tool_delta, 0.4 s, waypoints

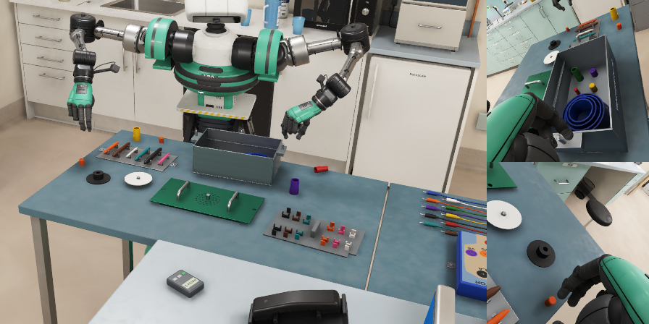R -469 778 1766, 1 100 1, 7 0 -100, 25, tips 15 27 125, 24 67 126, 6 66 125, -10 40 66, -21 39 60. L 205 761 1732, -10 99 10, 97 8 21, 15, tips 15 -25 124, 16 -67 125, 6 -43 74, -10 -40 66, -21 -39 59. Base. Camera 1750, 3 45 89, 100 -6 0

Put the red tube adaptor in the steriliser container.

R500500500500500500501t500500500i500501500m500500500r500500500l500500500 L498530520504515451502t500501500i499498500m500499500r500500500l500500500
